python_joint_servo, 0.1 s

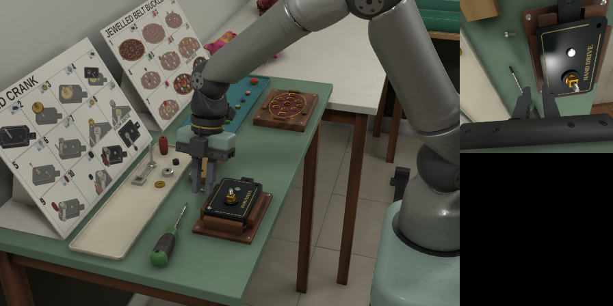R joints -33 25 -35 113 38 53 70, 499 96 71, 1 27 -96, -100 7 1, 18. Torso joints 464. Camera 129 976 729, 28 -81 -52, -95 -32 -1
arm.servo_j([-0.576, 0.428, -0.608, 1.964, 0.665, 0.924, 1.217])
arm.gripper.move(0.018)
torso.move(0.464)

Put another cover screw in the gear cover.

arm.servo_j([-0.375, 0.529, -0.504, 1.822, 0.694, 1.165, 0.759])
arm.gripper.move(0.015)
torso.move(0.463)
